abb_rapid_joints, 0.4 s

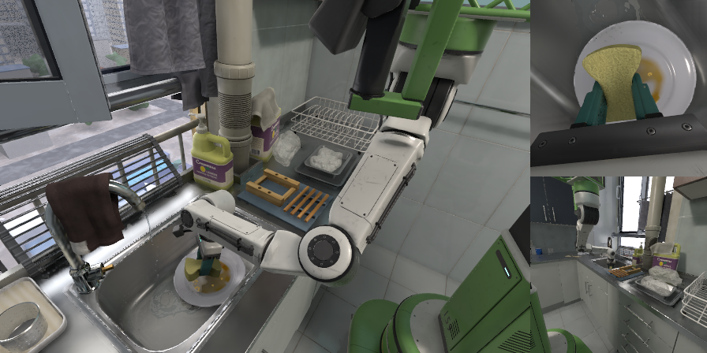R joints -77 54 99 89 -40 -76 118, 769 192 95, 17 18 -97, 67 -74 -2, 36. Torso joints 467. Base. Camera 463 623 780, 24 -79 -57, -94 -32 6
MoveAbsJ [-76.6,53.7,98.8,88.8,-39.9,-76.2,117.6], vmax, fine, tool0;
g_MoveTo 35.9;
Set_torso [466.8];
Set_base [0.0,0.0,0.0];

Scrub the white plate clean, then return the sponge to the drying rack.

MoveAbsJ [-71.1,51.1,96.4,72.2,-53.4,-73.9,135.5], vmax, fine, tool0;
g_MoveTo 33.6;
Set_base [0.0,0.1,0.0];
